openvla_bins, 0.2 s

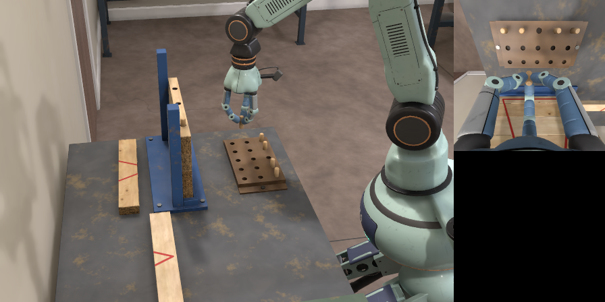R 39 -87 1462, -1 83 55, -33 52 -79, 6, tips 0 -12 146, 9 5 146, -10 6 146. Base. Camera 876, 1 -83 -56

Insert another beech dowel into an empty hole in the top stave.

95 102 116 128 128 128 0 128 128 128 128 128 128 128 128 128 128 128 128
